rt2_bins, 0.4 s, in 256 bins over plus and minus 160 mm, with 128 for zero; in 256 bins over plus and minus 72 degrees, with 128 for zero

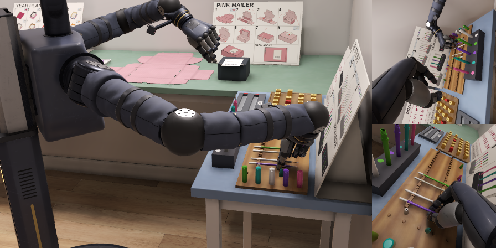R 487 -443 24, -23 21 -95, 67 74 0, 0, tips 15 38 125, 16 54 126, 7 43 69, -10 41 61, -21 40 55. L 490 -79 227, 43 -22 -87, 3 97 -23, 9, tips 15 -30 124, 15 -63 125, 6 -44 74, -10 -40 66, -21 -39 60. Base. Camera -205 -1308 615, 40 83 -39, 89 -45 -5

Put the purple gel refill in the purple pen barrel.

0 127 130 139 125 125 130 254 128 128 128 128 128 128 128 128 127 128 129 127 128 128 128 128 128 128 128 128 128 231 128 128 128 128 128 128 128 128 128 128 128 128 128 128 128 128 128 128
